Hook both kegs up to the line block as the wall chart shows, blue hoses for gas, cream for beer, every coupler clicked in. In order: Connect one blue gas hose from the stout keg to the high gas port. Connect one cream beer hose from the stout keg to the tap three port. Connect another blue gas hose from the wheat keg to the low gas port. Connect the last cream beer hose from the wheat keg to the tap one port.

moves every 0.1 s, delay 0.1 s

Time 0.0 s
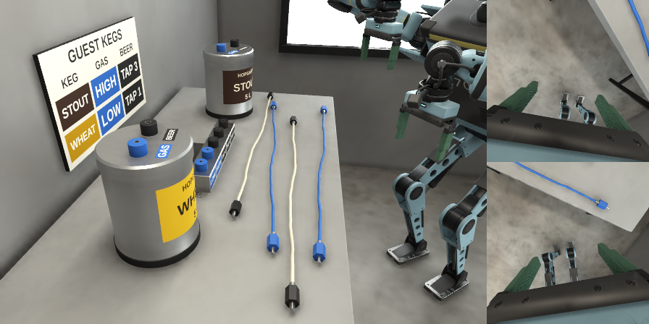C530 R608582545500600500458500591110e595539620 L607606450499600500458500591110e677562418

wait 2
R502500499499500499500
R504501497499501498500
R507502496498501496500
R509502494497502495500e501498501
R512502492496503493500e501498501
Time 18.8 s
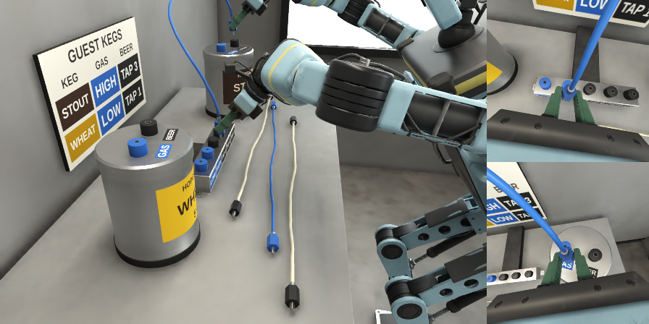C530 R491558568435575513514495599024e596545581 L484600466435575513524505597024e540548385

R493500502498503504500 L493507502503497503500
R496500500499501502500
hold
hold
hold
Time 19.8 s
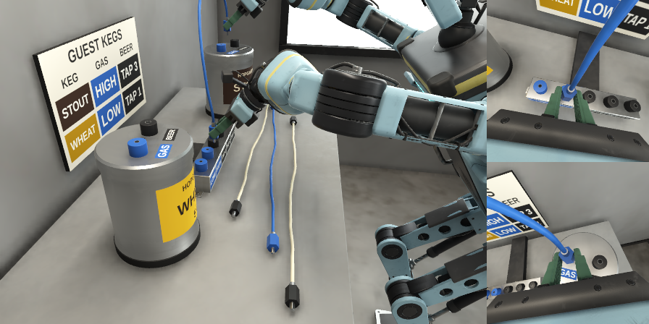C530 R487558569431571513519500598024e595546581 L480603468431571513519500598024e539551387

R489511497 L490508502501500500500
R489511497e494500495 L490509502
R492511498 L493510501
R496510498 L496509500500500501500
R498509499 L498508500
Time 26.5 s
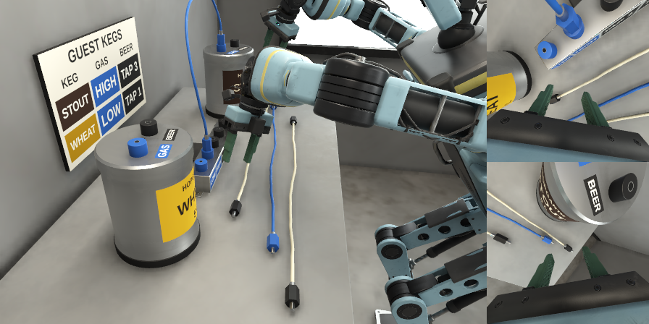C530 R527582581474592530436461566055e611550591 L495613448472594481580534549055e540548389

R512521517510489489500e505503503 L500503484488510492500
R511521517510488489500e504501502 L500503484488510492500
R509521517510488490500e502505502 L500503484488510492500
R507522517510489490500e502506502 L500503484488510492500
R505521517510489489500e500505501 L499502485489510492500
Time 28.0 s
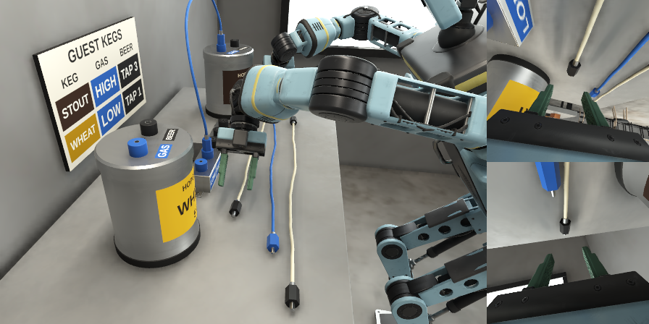C530 R532615607493573568400497493055e608558591 L494617424484573434598503480055e539550397

R497505503503497497500 L500500496497503498500
L500500498
R499501500500499500500
R500500501
hold
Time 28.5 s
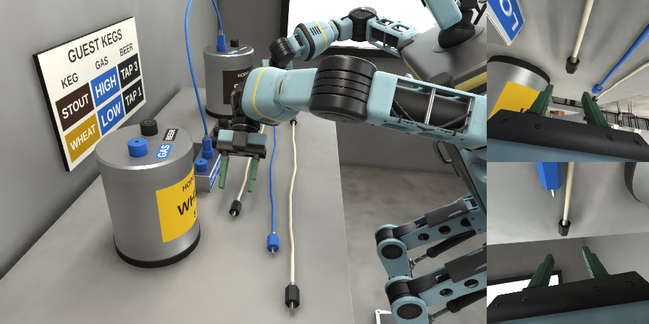C530 R531617608493571570401501489055e606559591 L494617422484571431597500477055e539550397

R500501500500500500480 L500501500499500500480
R500507500 L500507500
R499514501 L500514501
R499520502501501500500 L499519502
R499523502 L499521502
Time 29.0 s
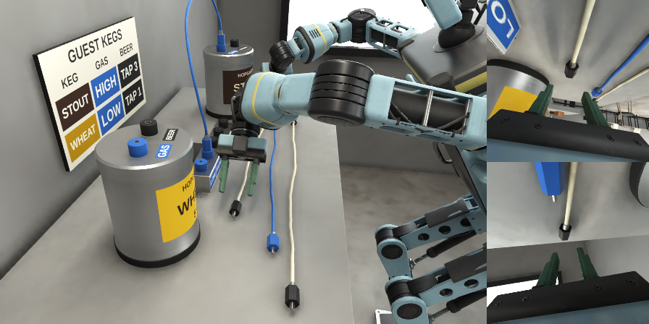C530 R531621608493571570401501489035e606560591 L494621422484570431597500477055e539552398

R499522501 L500521501
R499519501500500501500e495505498 L500519500
R500515500e495504498 L500515500
R500511500e498502499 L500512500
R500507500 L500507500
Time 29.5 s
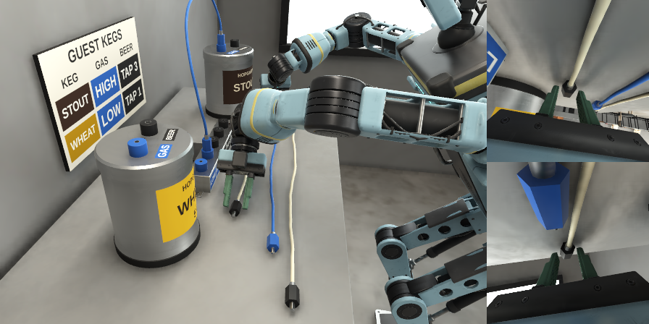C530 R530631609493570571400500490035e603563589 L494631423484570431597500477035e538559400

R500505500 L500504500
hold
hold
hold
R500499500500500500465 L500500500500500500465
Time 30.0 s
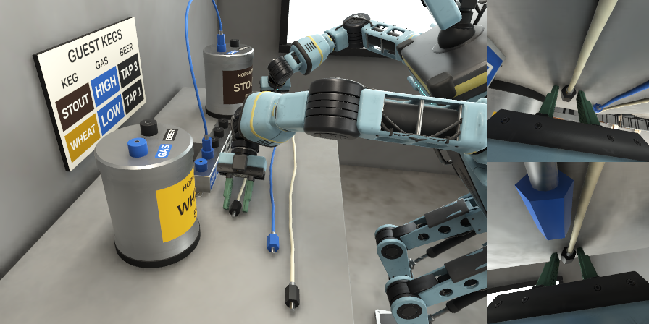C530 R530633609493570571400500490035e603564589 L494632423484570431597500477035e538560400

hold
hold
L500500499
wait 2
R502489499498503502500 L500489502503498501500
R505476498496505505500 L501476504506497502500e501482493
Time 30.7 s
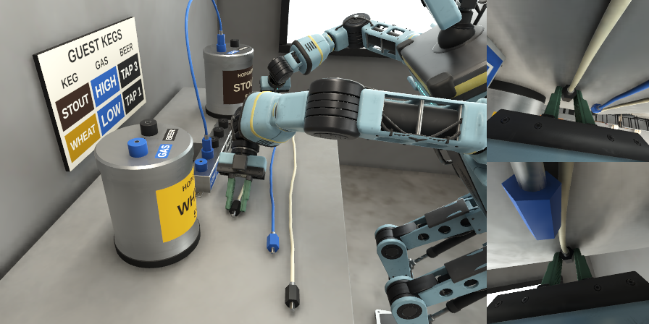C530 R530633609493570571400500490024e603564589 L494632423484570431597500477024e538560400

R506466496494507507500e509493505 L501467507508496503500e503476490
R507462494492509508500e516488506 L502464510510495503500e504476490
R507458494491510509500 L502461513511493503500
R506453492490511510500 L503458516512493504500
R505453491490511510500 L503459518513493505500
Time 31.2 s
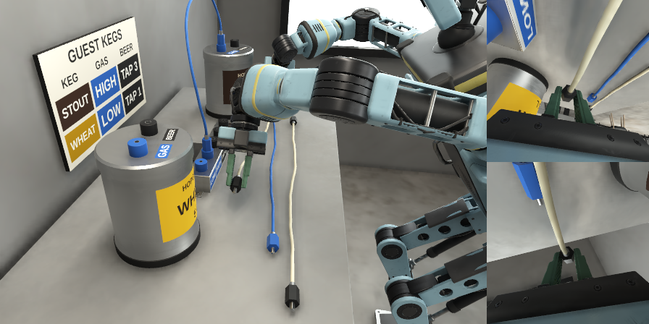C530 R533615606493577563401486505024e611559592 L495615427485580441599508486024e539549395

R504457490490512510500 L503463520513493504500
R502459490490512510500 L503467523513493504500e505483501
R501461490490512511500 L503470524513492504500e505484503
R500464490490512511500 L503473526513492505500
R498467489489512510500 L503477527513493505500
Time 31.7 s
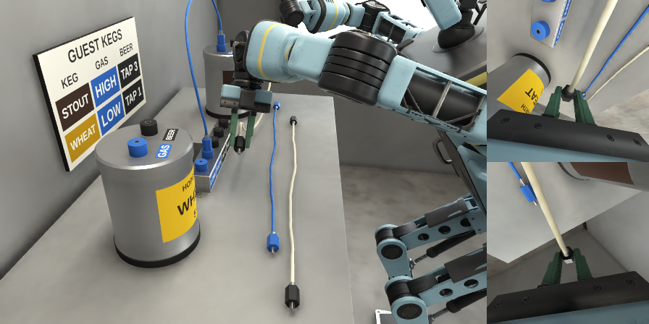C530 R535592601488586550409470530024e615553593 L497596439486590460599517502024e542539393

R496470489489512511500e499488497 L503481529513493504500
R495472488490512511500 L503483530513493504500
R494473489490511511500 L503486531513493505500
R493476489490511511500 L502488532513493505500
R491478489490512511500 L501492533513493505500e502496509
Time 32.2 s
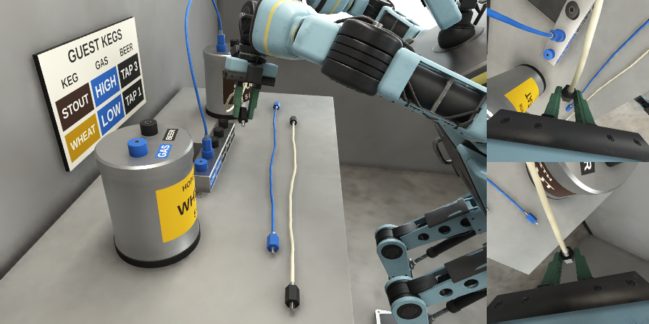C530 R533577596481591538424462553024e616548592 L499586453483596478596522519024e544536396

R490480489490512510500 L501495533513493505500
R489482489489511511500 L500497532513493505500
R488484489489511511500 L500500533513493504500
R486486490490512511500 L499502533513493504500
R485488491490512511500 L498503533514492505500e499503508
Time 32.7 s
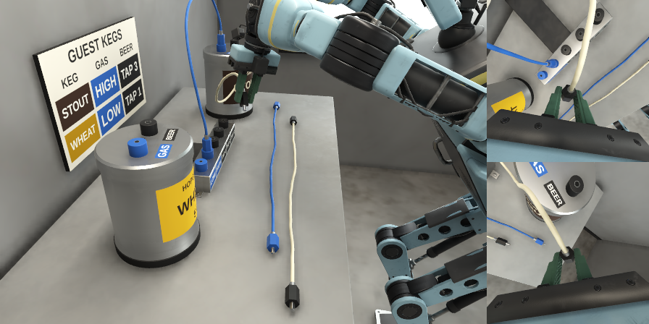C530 R527565589468591525449461577024e614546591 L500583472475597501590522538024e544536401

R484489492490512511500e494504499 L497506532514493505500e500502507
R484491492490512511500 L497508532513493505500e499506508
R483494493490511511500 L496510531513493505500e498508508
R481494494490511512500 L494511531513493505500
R481495495490512511500 L492513529513493505500
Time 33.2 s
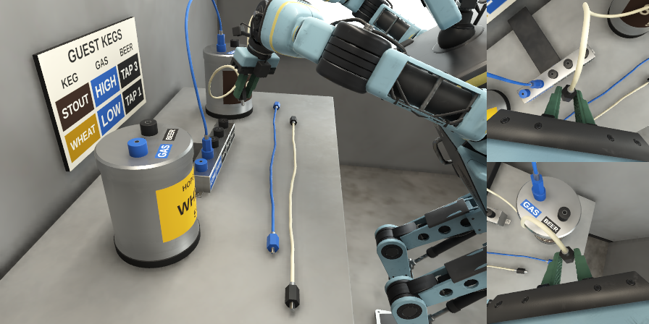C530 R519560585455587517475469592024e611546590 L499587489466592520581518555024e544539406

R480497495490512511500 L492515527513493505500
R479498496489512511500 L490516525513493505500
R479499498489511511500 L489517524513493505500
R479500500490511511500 L488517522513493505500
R479501500491511511500 L488517520512493505500
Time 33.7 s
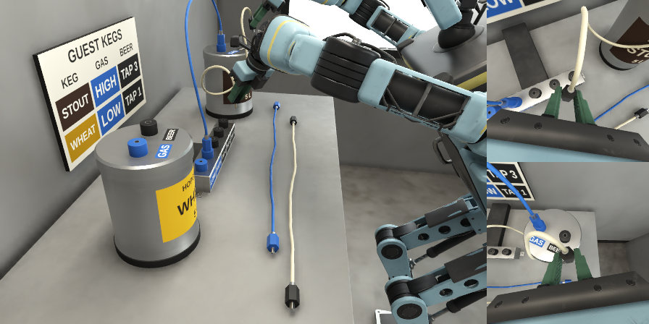C530 R508558583441580513501485599024e608548589 L494595504455582536572509569024e542546411

R482501500493509509500 L489515516510495504500e499512507
R485501501494507507500 L491513512508496503500e500508506
R490501501495505505500 L493509507506497502500
R494501500497503503500 L496505504504498501500
R497500500499502502500 L498502502502499501500
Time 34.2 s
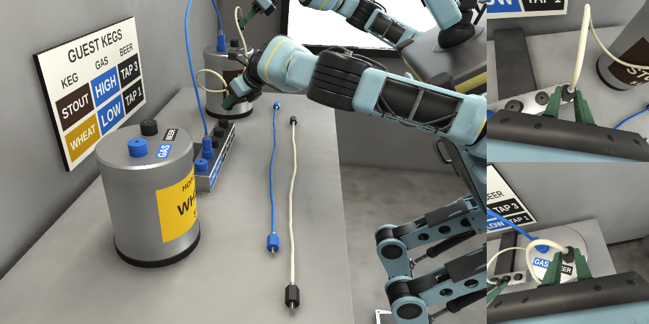C530 R499559583432572513518499598024e606551589 L489602512447572544564500577024e542552415

hold
hold
hold
hold
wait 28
R497502501 L497503503
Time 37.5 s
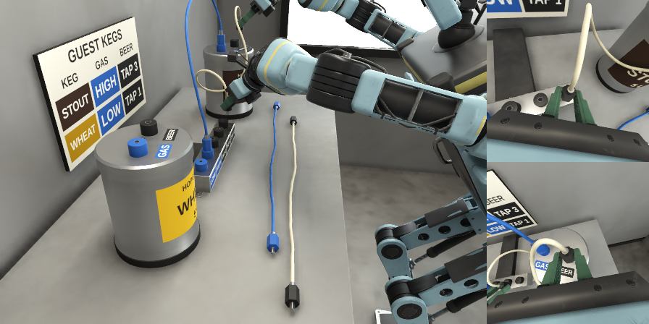C530 R498559583431571514519500598024e606551589 L488603512446571545564499577024e542553415

R493504501 L495506506
R491507501 L493510508
R491508502499500500500e495498497 L492510507500500501500
R494509501 L495511505
R497508500 L498510503
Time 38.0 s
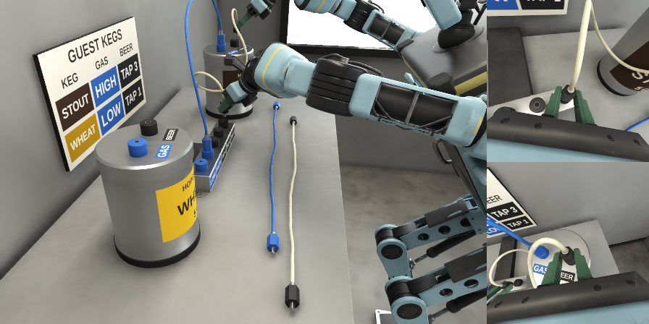C530 R495562584431571513519500598024e604551588 L486607515446571545564500577024e542557419

R499509500 L499509501
R499508500 L500509500
R500506500 L500507500
R500506500 L500506500
hold
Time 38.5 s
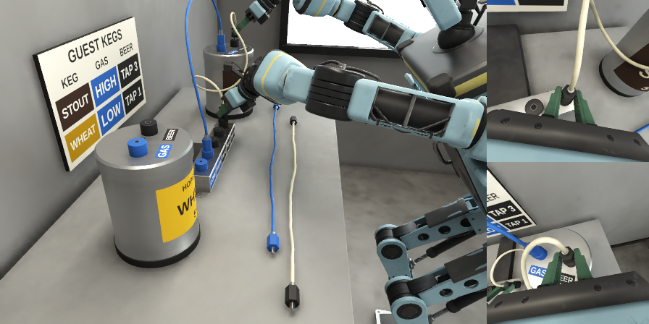C530 R494566584430570513519500598024e604552588 L485611516445570545564500577024e542560420

hold
hold
hold
R500506500 L501506500
R500510500 L501510500
R500514500 L500514500
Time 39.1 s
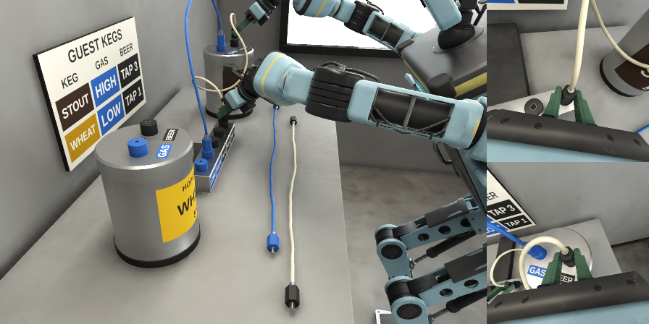C530 R494567584430570513519501598024e604553588 L485612516445570545564500577024e542560420

R500517500 L500516500
R500518500 L500517500e501504502
R500519500 L500514500
L500515500
hold
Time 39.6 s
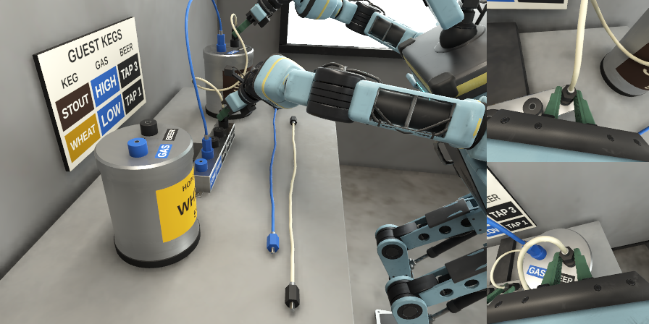C530 R494567584428568514519500598024e605554589 L485613516445569546564500577024e542561420

R499520500499500494500
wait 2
R499521500
R499522500
R500523500
R499524500
R499525500
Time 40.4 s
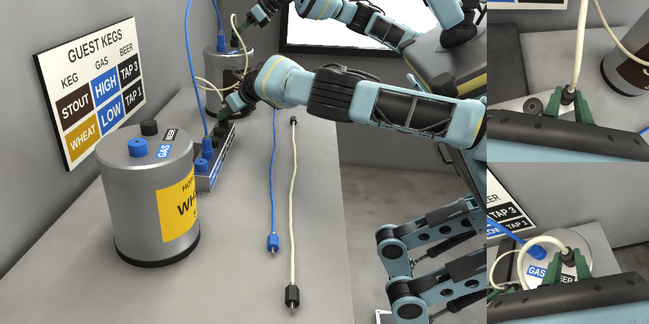C530 R494567584427567514519500598024e606554589 L485613516444569546564500577024e542561420

hold
hold
R499527501498500491500
R498528501498500490500
R498528500498500490500
R498526500498500491500
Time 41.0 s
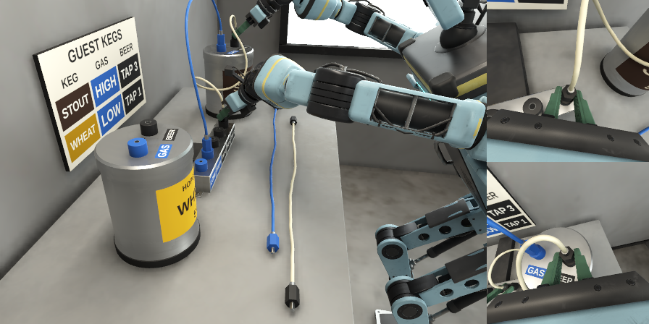C530 R494568584429569514519500598024e605554589 L485613516444569546564500577024e542561420

hold
hold
R500514501499500496500 L500508500
R501503500499500498500 L500502500
R501499500 L500499500
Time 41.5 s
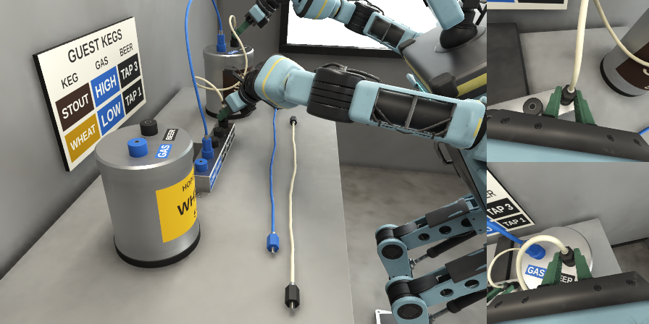C530 R494568584430570514519500598024e604554588 L485613516445569546564500577024e542561420

R501497500499500499500 L501498500
L501497500
hold
R501498500 L501499500
R501500500 L501500500
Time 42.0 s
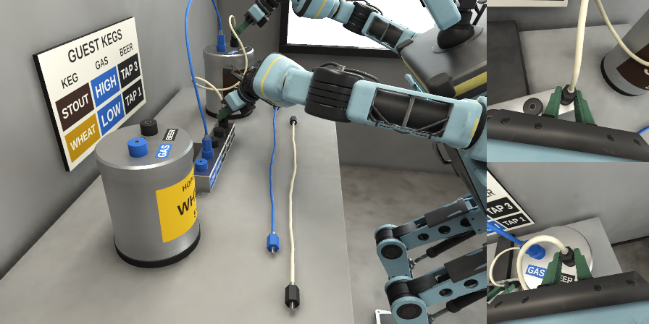C530 R493568584431572513519501598024e604554588 L485613516446571545564500577024e542560420

hold
hold
R502500500500500500531 L501500499500500500531
L502500499
R505499499 L504499497
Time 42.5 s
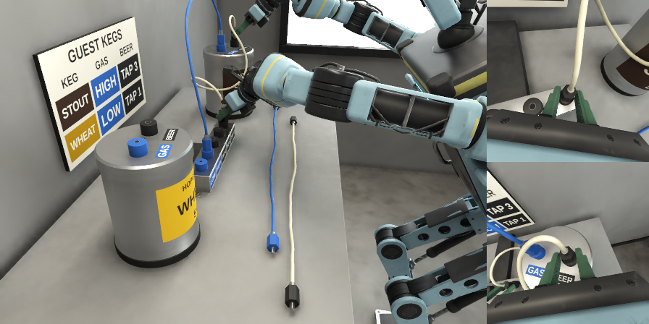C530 R494568584431571513519501598037e604554588 L485613516446571545564500577035e542560420

R507499498 L505499495
R511499498501499499500 L508498493499501500500
R514498497502498498500 L511497491498501499500
R518497497503497497500 L514497488497502498500
R521498496504495495500e513496505 L515497485495503497500e498486487
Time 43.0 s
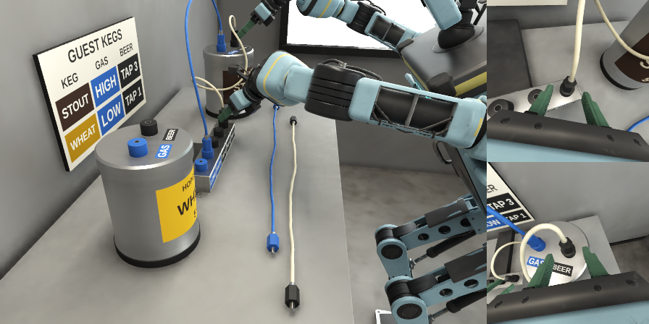C530 R498567583432572513518499598055e607554590 L489612513446572544564501577055e541558416

R522500495505493492500e509495503 L515497483492504496500
R522502496507491490500e507496502 L515497482489505495500
R521505496508489489500e504496501 L514499481488507495500
R519507496509489488500 L512500479487507494500
R518509496510489488500 L511500476487506494500
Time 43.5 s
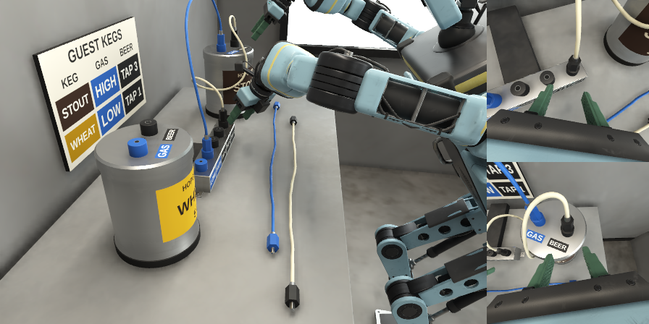C530 R511568580442581513500485599055e612552592 L497610502456583535572509569055e541551410

R518510496510489488500 L511501474487507494500
R518512497509489488500 L509501471487507494500
R517513497509489487500 L509501469486507494500
R516515497509489487500 L509502467486506494500
R515515497509489488500 L508503466487506494500e500494488
